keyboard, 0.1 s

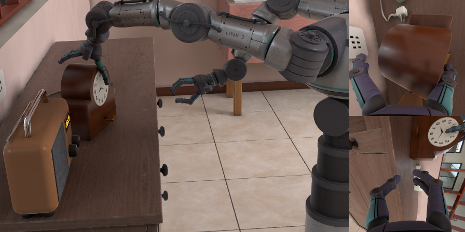R -13 488 1349, -93 34 -14, -34 -94 -5, 18, tips 0 -15 96, 8 15 97, -8 15 97. L -242 391 1269, -39 86 32, 88 45 -15, 83, tips 0 63 88, 8 -62 88, -8 -62 88. Camera 539, -1 38 93, 100 4 0

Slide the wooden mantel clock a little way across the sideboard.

L> a1 f1
